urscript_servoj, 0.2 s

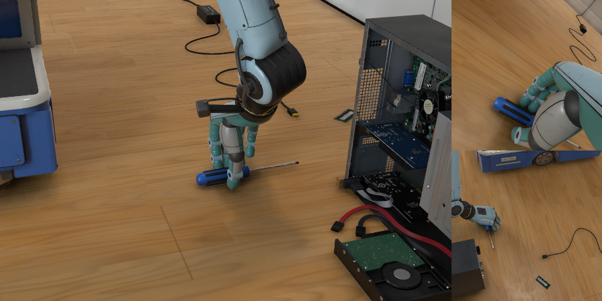R joints -66 100 23 34 46 50 -153, 384 557 19, 0 0 -100, -100 0 0, 36, tips 18 29 148, 25 83 150, 5 82 149, -15 84 145, -33 86 130. Camera 1283 236 573, -83 29 -47, 32 95 3
servoj([-1.1490, 1.7425, 0.4032, 0.5954, 0.7999, 0.8792, -2.6650])
rq_move(175)
set_thumb([0.018, 0.029, 0.148])
set_index([0.025, 0.083, 0.150])
set_middle([0.005, 0.082, 0.149])
set_ring([-0.015, 0.084, 0.145])
set_little([-0.033, 0.086, 0.130])

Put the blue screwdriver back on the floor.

servoj([-1.1461, 1.7240, 0.4221, 0.6153, 0.7949, 0.8700, -2.6768])
rq_move(174)
